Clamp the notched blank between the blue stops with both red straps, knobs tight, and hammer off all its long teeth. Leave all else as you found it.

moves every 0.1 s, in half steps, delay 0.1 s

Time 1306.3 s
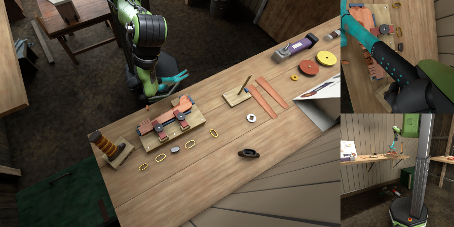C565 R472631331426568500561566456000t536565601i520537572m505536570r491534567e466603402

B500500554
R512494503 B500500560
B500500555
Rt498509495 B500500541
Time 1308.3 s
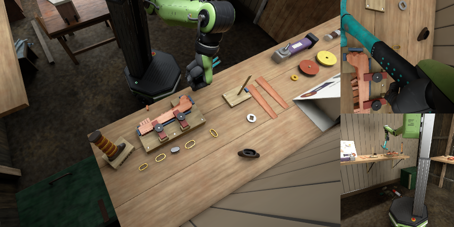C565 R510632337428567485568566469000t536566601i520537572m505536570r491534567e490604406

R447522457496488510500e469502493
R433524449494484513500e461504494
R427522447493482515500e457502494
R429516451495482516500e458502495
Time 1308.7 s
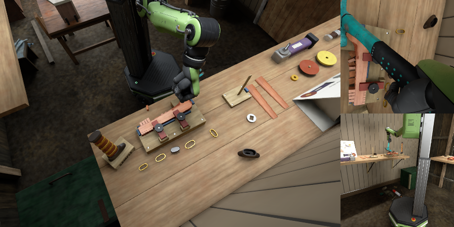C565 R498637328423559474564571471000t536566601i520537572m506536570r491534567e484607404

R443508462497486512500e466498498
R459504475499490509500e477494500
R483500489t498508495e487492501
Re497492501
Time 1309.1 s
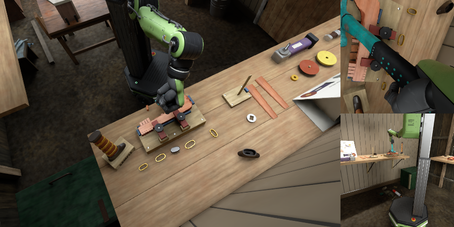C565 R486639320421549463559576473000t536566601i520537572m506536570r491534567e477609403

R502494504e500488504
Re501490503
R500494504
hold
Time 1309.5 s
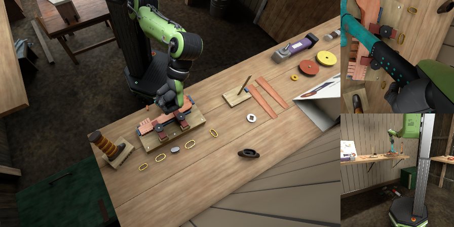C565 R486639320421549463560575473000t536566601i520537572m506536570r491534567e477609403

R519490519507504493500t497508496
R578472560517520477500
R633448600526534462500
R660420626533542459500
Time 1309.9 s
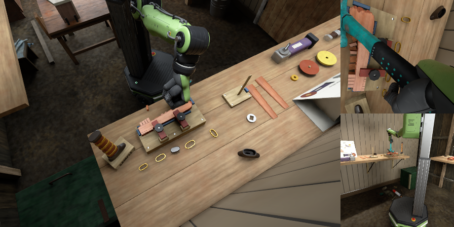C565 R500636330425561477566569470000t536565602i520537572m506536570r491533567e485607404

R618428595525528471500t497508494
R499502483497488501500m501505481
R383584370470452529500
R305606318461438551500
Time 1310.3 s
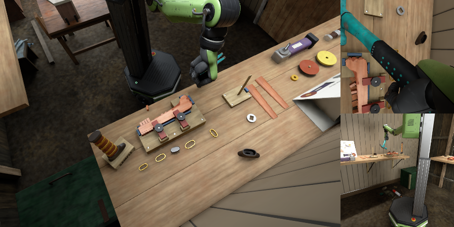C565 R505635330426562472568568471000t536565601i520537572m505536570r491533567e486607405

R276576326462438564500
R324534382472454553500
R493490500500494504500
R641462591520526461500t498509494r499508480
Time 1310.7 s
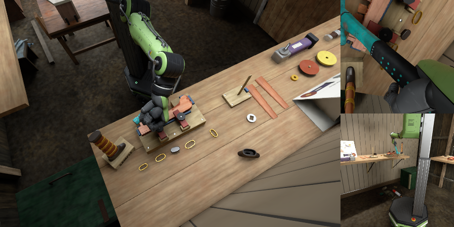C565 R472645305424530442552582474000t536565602i520536572m505535570r491533566e470612402

R647454604531536458500r499509480
R552450556523526479500
R475462513515512498500i502508481
R461482499510506499500t496506497
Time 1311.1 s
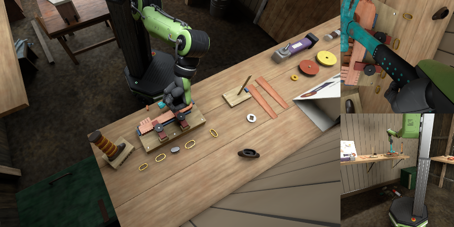C565 R490637320422549461561575474000t537567600i520534571m506534570r491531566e478609403

Rm501507482
R497498498i502508481
Rt496505497
R507492507i502508482e501490503
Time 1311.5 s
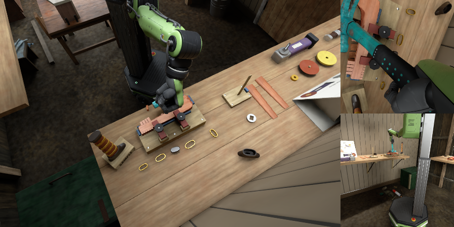C565 R487638319422551463561575474000t537567600i520534571m506535570r491531566e477608402

R506502501504494500500t498505497e501492506
R512516496505486503500t498505498m501507483
R523526493506478506500t498504498
R530528493506474506500m500507483
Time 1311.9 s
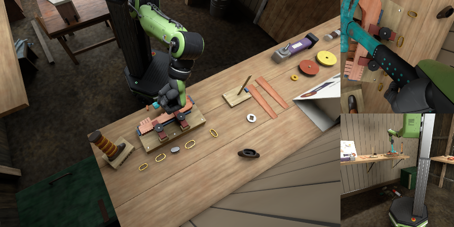C565 R490641318424549456561577480000t538566601i520535571m506535570r491531566e479609403

R527528491504474505500
R518526490503476507500t497504498
R504520490501484506500
R491512492501494503500i502508483
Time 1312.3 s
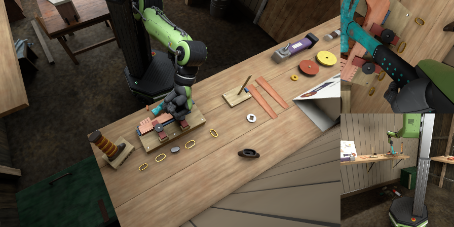C565 R494646315430545445560579489000t538566601i520535571m505535570r491531566e480610404

R489502495m501507484
R493496500503500499500
Rt496503499
hold
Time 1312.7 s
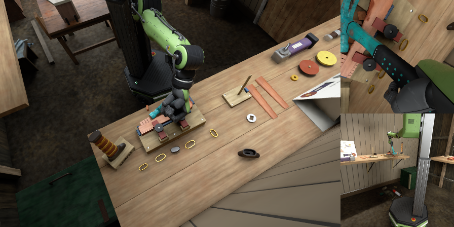C565 R492648313430543443559580488000t537566601i520535572m506535570r491531566e479611404

R499496506504500500500
hold
Rm500507484
R495494504504500500500i502509483
R492492502503500502500
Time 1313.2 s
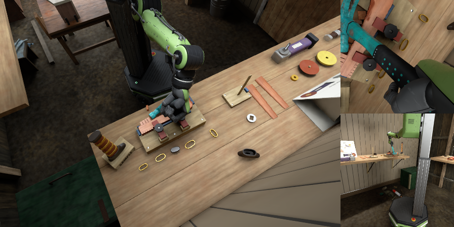C565 R492648313430543443559580488000t537566602i520535572m505535570r491531566e479611404

R490492501
R490492501502500501500
R487492499501500503500
R487494499i502509484
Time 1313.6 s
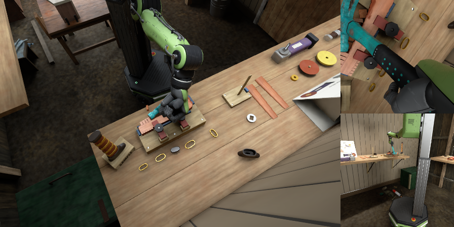C565 R491647313429542443559580487000t537566602i520535572m505535570r491531566e479611404

hold
R490496501502498504500
R492496502m501507485
hold
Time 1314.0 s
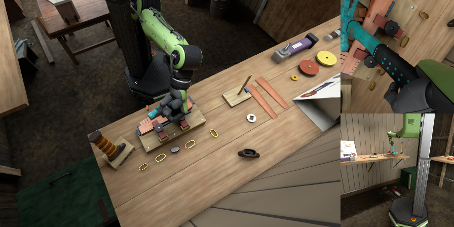C565 R490647313429543444559580486000t537566602i520535572m506535570r491531566e478611404

R492496502t497503498e490500505
R487496499500498504500e486502503
R482496496499498506500e483502504
R478496493t497503499m500507485e482504503
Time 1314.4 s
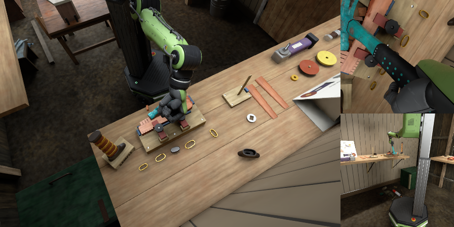C565 R489647312429542444559579485000t537566601i520535572m506535570r491531566e478610404

R476498492499496509500e482504503
R473498490e479508503
R473498490496494510500t497503499e476510504
R474500493m500506484e476512504
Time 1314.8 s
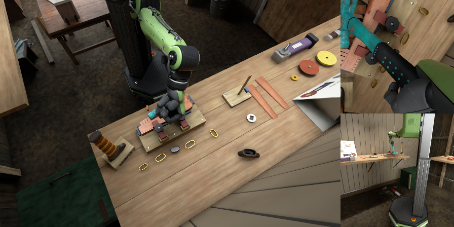C565 R487646311428543445559579484000t537565602i520536572m506536570r491532567e477609403

Re479516503
hold
R482500496497492512500
R487500499m499506484r498510479
R505498508501490510500
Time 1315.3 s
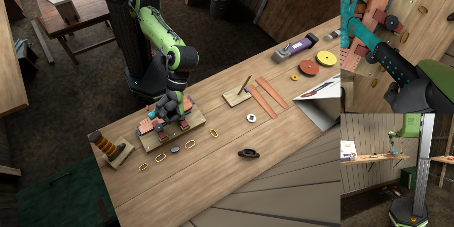C565 R487646311428543446560579483000t537565602i520536572m506536570r491532567e477608403

R526494519505488508500
R541488528507490504500t497503498
R540482534509498501500
R510468532507516497500
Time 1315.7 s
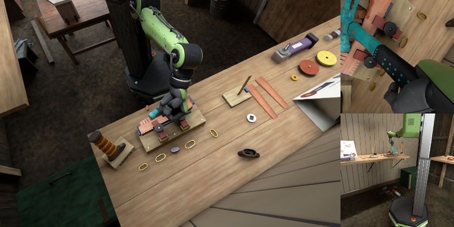C565 R493645314430545445560579488000t537565602i520535572m505536570r491531566e480610404

R479456527504530493500e488484497
R462456519504532493500m501506484
R467468515506526494500
R480476506504516498500i501508483
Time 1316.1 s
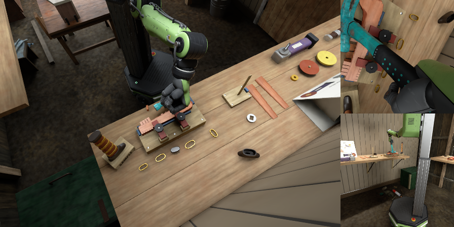C565 R489638319423549458560576477000t537565601i520535572m505536570r491531566e478608403

R494490506e497494498
Re501502498
R501498506506500499500t497503499i502508483e501512498
hold
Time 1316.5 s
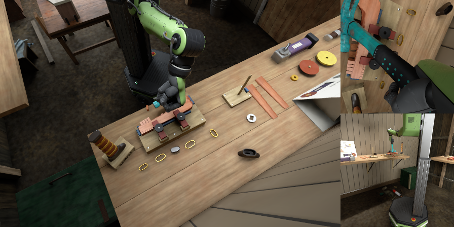C565 R488637320421549462560576474000t536565601i519535572m505536570r491531566e477606403

R500494500
R519478512507506493500
R572430543511516474500e539464501
R622378576518524457500
